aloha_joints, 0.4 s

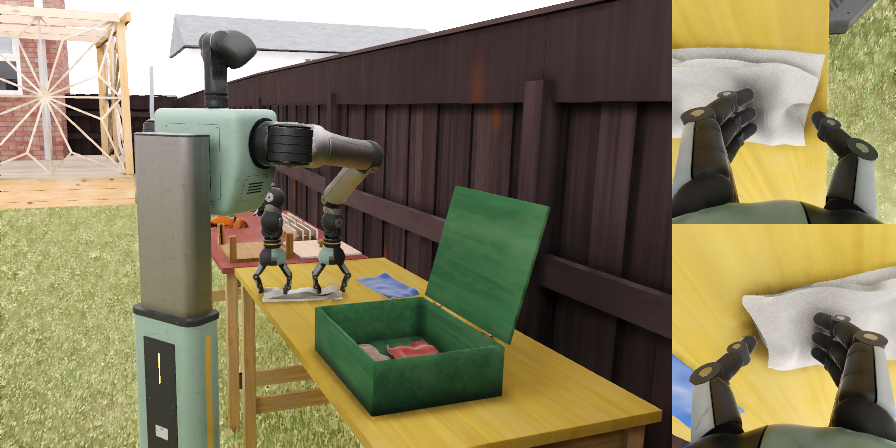R joints 85 9 -124 75 -55 4 32, 543 -57 29, -1 2 -100, -60 80 2, 64, tips 0 -42 145, 23 41 147, 0 40 146, -23 41 146. L joints 84 22 -122 104 -57 -15 117, 422 100 28, 1 -1 -100, -61 80 -2, 65, tips 0 42 145, 23 -41 147, 0 -40 146, -23 -41 146. Torso joints 849. Base. Camera -1222 -1206 634, 83 53 -18, 54 -84 1
[1.464, 0.380, -2.136, 1.823, -0.987, -0.254, 2.048, 0.51, 0.000, 0.042, 0.145, 0.023, -0.041, 0.147, 0.000, -0.040, 0.146, -0.023, -0.041, 0.146, 1.486, 0.152, -2.156, 1.311, -0.956, 0.075, 0.557, 0.51, 0.000, -0.042, 0.145, 0.023, 0.041, 0.147, 0.000, 0.040, 0.146, -0.023, 0.041, 0.146, 0.849, 0.000, 0.000, 0.000]

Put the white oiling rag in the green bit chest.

[1.450, 0.382, -2.139, 1.810, -0.974, -0.259, 2.035, 0.51, 0.000, 0.042, 0.145, 0.023, -0.040, 0.147, 0.000, -0.040, 0.146, -0.023, -0.040, 0.146, 1.471, 0.147, -2.160, 1.295, -0.946, 0.071, 0.550, 0.50, 0.000, -0.041, 0.145, 0.023, 0.040, 0.147, 0.000, 0.040, 0.146, -0.023, 0.040, 0.146, 0.849, 0.000, 0.000, 0.000]
